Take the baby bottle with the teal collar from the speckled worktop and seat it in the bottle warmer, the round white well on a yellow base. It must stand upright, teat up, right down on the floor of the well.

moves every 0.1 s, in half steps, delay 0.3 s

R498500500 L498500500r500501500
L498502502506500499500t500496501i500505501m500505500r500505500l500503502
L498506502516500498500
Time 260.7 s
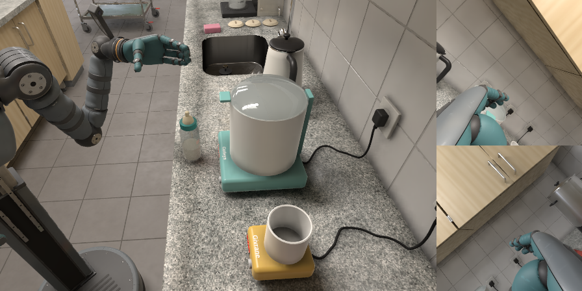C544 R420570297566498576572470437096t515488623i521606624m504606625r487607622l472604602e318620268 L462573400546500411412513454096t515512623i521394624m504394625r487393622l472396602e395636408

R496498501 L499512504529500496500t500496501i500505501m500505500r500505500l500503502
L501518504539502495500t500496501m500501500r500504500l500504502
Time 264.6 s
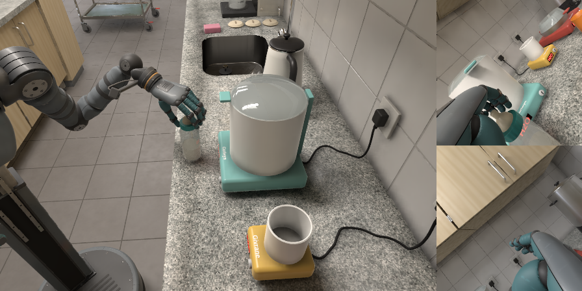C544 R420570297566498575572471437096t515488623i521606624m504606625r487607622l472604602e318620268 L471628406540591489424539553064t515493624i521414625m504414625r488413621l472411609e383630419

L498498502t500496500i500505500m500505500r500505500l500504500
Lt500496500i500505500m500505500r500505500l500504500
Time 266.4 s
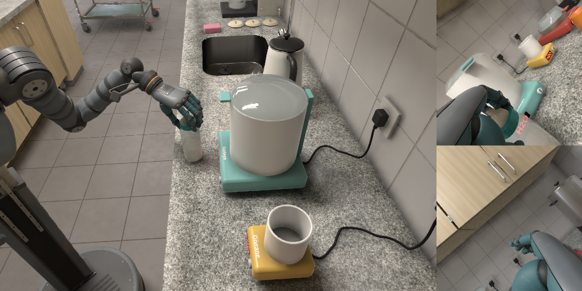C544 R420570297566498575572471437096t515488623i521606624m504606625r487607622l472604602e318620268 L471629406540591489424539552048t516485624i521423625m503421625r488428622l472427610e382630419

L498488500m501508499
L496474497
L497452494
L496434485i499512498
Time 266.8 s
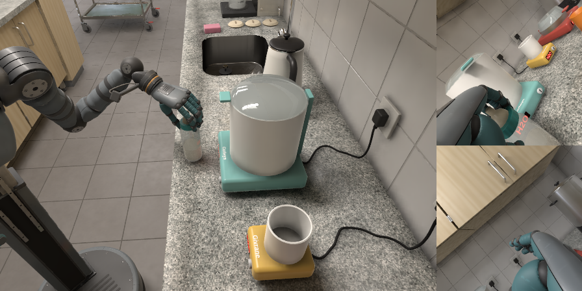C544 R420570297566498576572471437096t515488623i521606624m504606625r487607622l472604602e318620268 L471627406539591489424539553048t516485624i521423625m504421625r488428622l472427610e383630419

L498418471
L500410458
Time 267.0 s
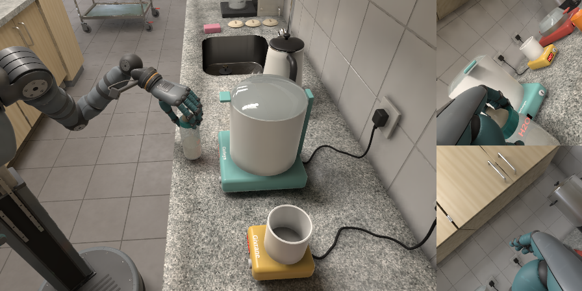C544 R420570297566498576572471437096t515488623i521606624m504606625r487607622l472604602e318620268 L471623406539591489424539552048t516485624i521423625m504421626r488428622l472427610e385629422

L508414442500500502500
L515422429i500512498
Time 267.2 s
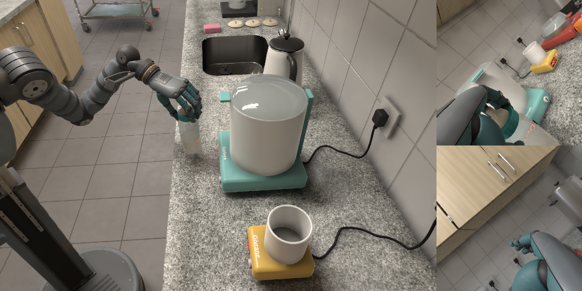C544 R420570297566498576572470437096t515488623i521606624m504606625r487607622l472604602e318620268 L471615403539591489424539553048t516485624i521423625m504421626r488428622l472427610e390626426

L520434422500500500500
L527444419500500500500
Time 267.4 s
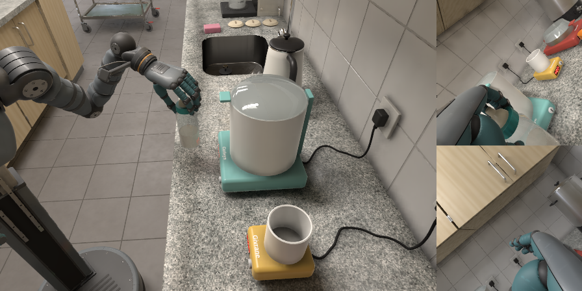C544 R420570297566498575572470437096t515488623i521606624m504606625r487607622l472604602e318620268 L472605397539592489424538553048t516485624i521423625m504421626r488428622l472427610e399621430

L533452416
L540458414500500500500
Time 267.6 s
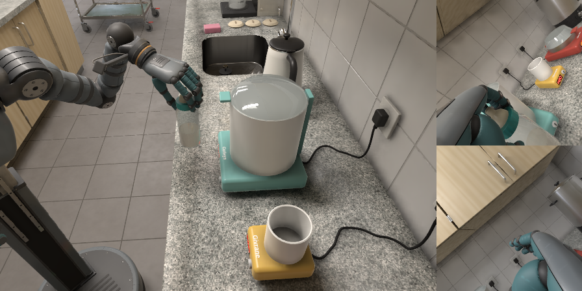C544 R420570297566498575572471437096t515488623i521606624m504606625r487607622l472604602e318620268 L476597386538592490424538553048t516485624i521423625m504421626r488428622l472427610e409615434

L544464413
L548470413
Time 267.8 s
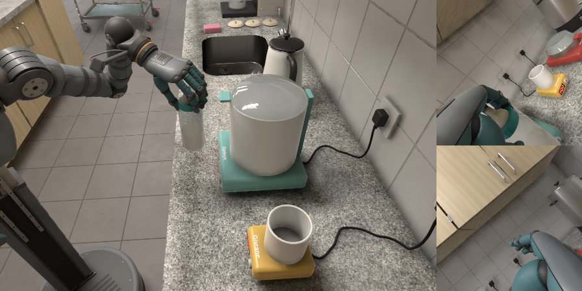C544 R420570297566498575572471437096t515488623i521606624m504606625r487607622l472604602e318620268 L480592376538592490424537553048t516485624i521423625m504421626r488428622l472427610e419606435

L554474414
L557480417500502500500
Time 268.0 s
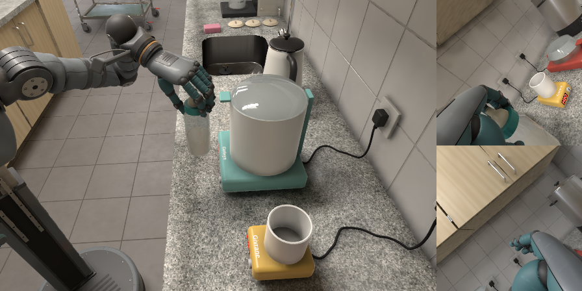C544 R420570297566498575572471437096t515488623i521606624m504606625r487607622l472604602e318620268 L484589369537592491424536553048t516485624i521423625m504421626r488428622l472427610e428595435

L561484419
L563488420e534374444
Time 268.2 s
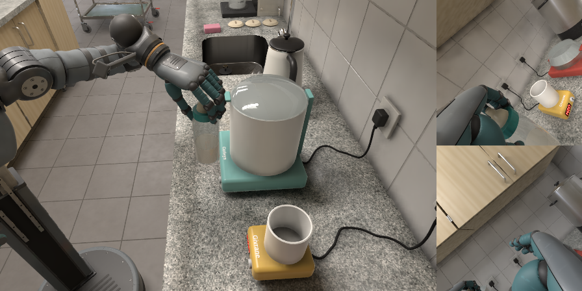C544 R420570297566498575572471437096t515488623i521606624m504606625r487607622l472604602e318620268 L490587360537592491424536553048t516485624i521423625m504421626r488428622l472427610e435582434

L567490422e534398424
L569492422e534422412
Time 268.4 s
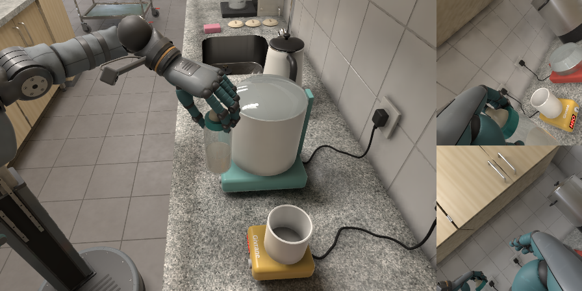C544 R420570297566498575572471437096t515488623i521606624m504606625r487607622l472604602e318620268 L499585349537593491424535554048t516485624i521423625m504421626r488428622l472427610e439566430

L572496427
L573500433498502500500
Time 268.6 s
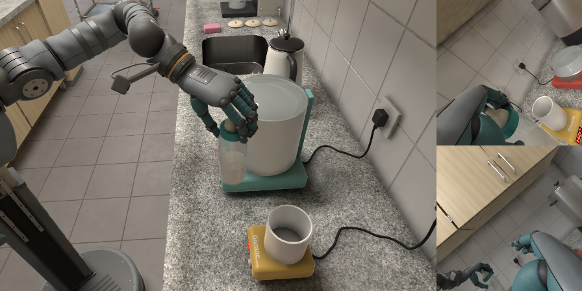C544 R420570297566498575572471437096t515488623i521606624m504606625r487607622l472604602e318620268 L504585342536593491424535554048t516485624i521423625m504421626r488428622l472427610e443554422

L570502445
L560504457
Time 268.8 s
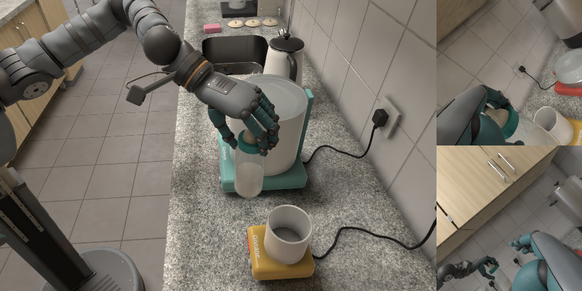C544 R420570297566498575572471437096t515488623i521606624m504606625r487607622l472604602e318620268 L512585334536593491424535554048t516485624i521423625m504421626r488428622l472427610e446548412

L544506474
L530506486
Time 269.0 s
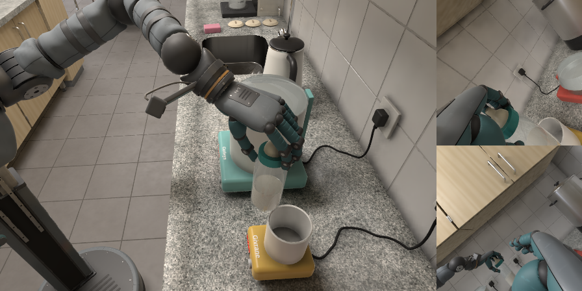C544 R420570297566498575572471437096t515488623i521606624m504606625r487607622l472604602e318620268 L520585327535593491424534555048t516485624i521423625m504421626r488428622l472427610e448545403

L515502496
hold
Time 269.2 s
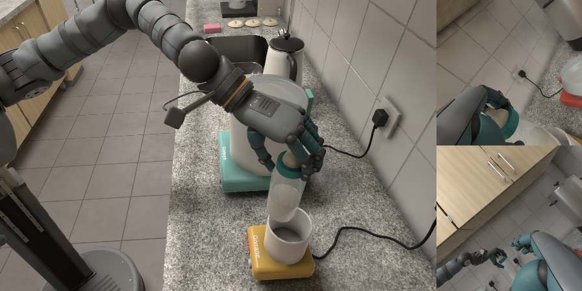C544 R420570297566498575572471437096t515488623i521606624m504606625r487607622l472604602e318620268 L527587323536593491424535555048t516485624i521423625m504421626r488428622l472427610e450545397

hold
hold
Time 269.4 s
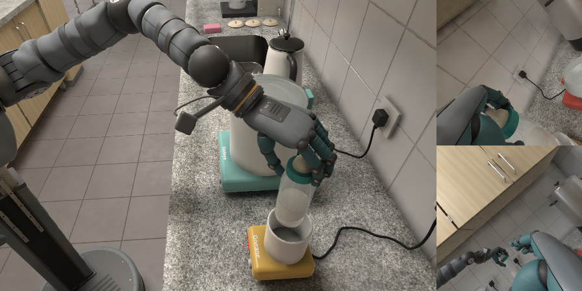C544 R420570297566498575572471437096t515488623i521606624m504606625r487607622l472604602e318620268 L528587323536593491424535555048t516485624i521423625m504421626r488428622l472427610e451546395

hold
hold
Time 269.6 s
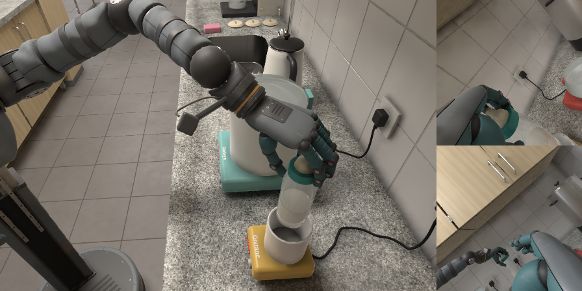C544 R420570297566498576572470437096t515488623i521606624m504606625r487607622l472604602e318620268 L528587323536593490424535555048t516485624i521423625m504421626r488428622l472427610e451546395

hold
hold
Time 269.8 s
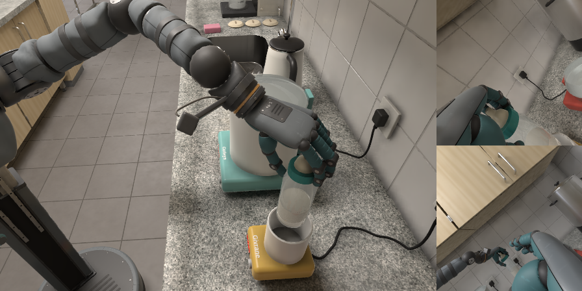C544 R420570297566498576572471437096t515488623i521606624m504606625r487607622l472604602e318620268 L528587323536593490424535555048t516485624i521423625m504421626r488428622l472427610e451546395

hold
hold
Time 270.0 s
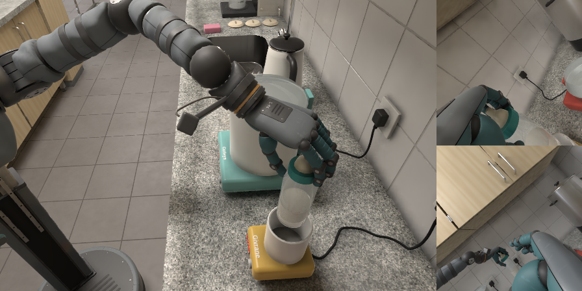C544 R420570297566498576572471437096t515488623i521606624m504606625r487607622l472604602e318620268 L528587323536593490424535555048t516485624i521423625m504421626r488428622l472427610e451546395

hold
hold
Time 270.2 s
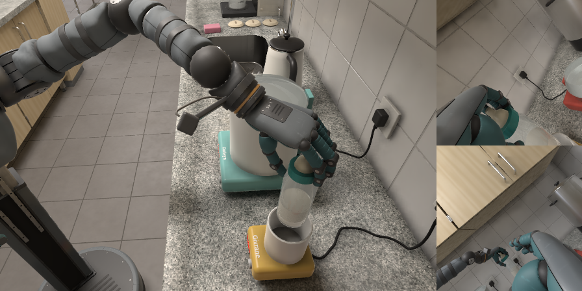C544 R420570297566498576572471437096t515488623i521606624m504606625r487607622l472604602e318620268 L528587323536593490424535555048t516485624i521423625m504421626r488428622l472427610e451546395

hold
hold
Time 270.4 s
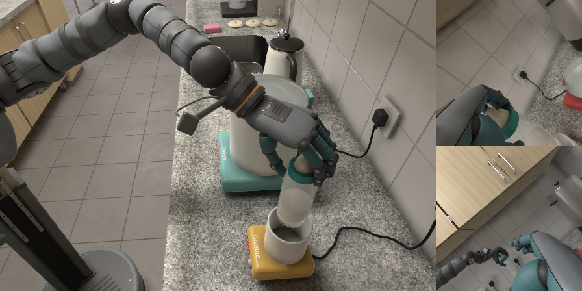C544 R420570297566498576572471437096t515488623i521606624m504606625r487607622l472604602e318620268 L528587323536593490424535555048t516485624i521423625m504421626r488428622l472427610e451546395

hold
hold
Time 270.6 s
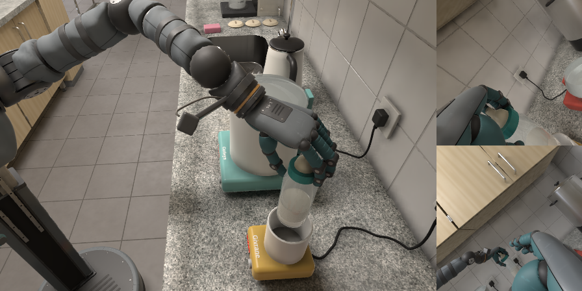C544 R420570297566498576572471437096t515488623i521606624m504606625r487607622l472604602e318620268 L528587323536593490424535555048t516485624i521423625m504421626r488428622l472427610e451546395

hold
hold
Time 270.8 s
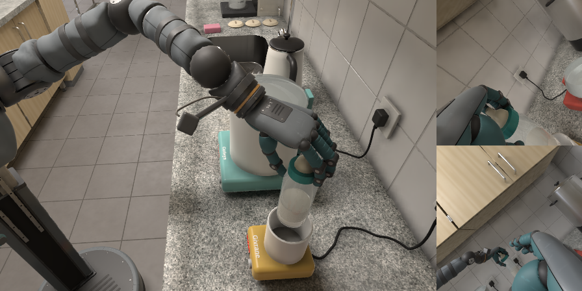C544 R420570297566498576572471437096t515488623i521606624m504606625r487607622l472604602e318620268 L528587323536593490424535555048t516485624i521423625m504421626r488428622l472427610e451546395

hold
hold
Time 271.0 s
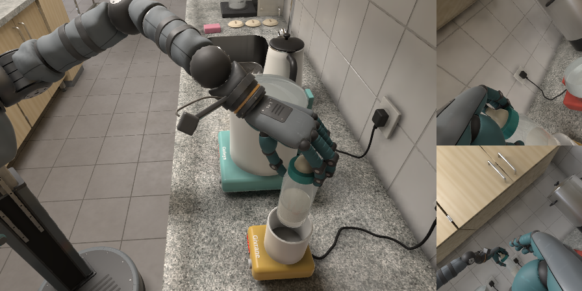C544 R420570297566498576572471437096t515488623i521606624m504606625r487607622l472604602e318620268 L528587323536593490424535555048t516485624i521423625m504421626r488428622l472427610e451546395

hold
hold
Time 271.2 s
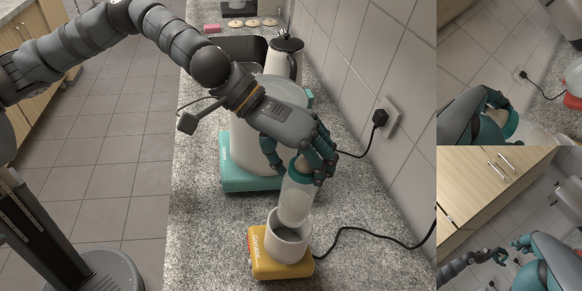C544 R420570297566498576572471437096t515488623i521606624m504606625r487607622l472604602e318620268 L528587323536593490424535555048t516485624i521423625m504421626r488428622l472427610e451546395

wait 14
L496512499
L496528497
L496548497
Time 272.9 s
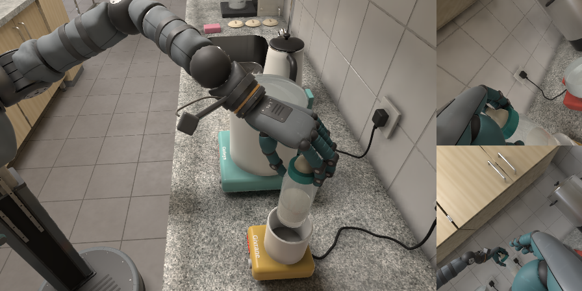C544 R420570297566498576572471437096t515488623i521606624m504606625r487607622l472604602e318620268 L528587323536593490424535555048t516485624i521423625m504421626r488428622l472427610e451546395

L496562499
L496570499
